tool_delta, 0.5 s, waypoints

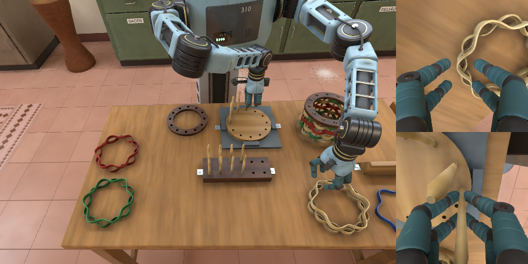R 191 675 724, 0 100 0, 1 0 100, 3, tips 18 -10 131, 19 9 131, -19 6 130, -19 -6 130. L 364 665 361, 0 100 0, 50 0 -87, 31, tips 19 24 131, 19 -23 131, -19 -23 131, -19 23 131. Base. Camera 742, -4 76 65, 100 5 0

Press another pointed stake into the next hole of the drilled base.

R500500502500498499505t500497500i500503500m500503500r500497500 L500500500500501500501t500501500i500500500m500500500r500500500 B500500500
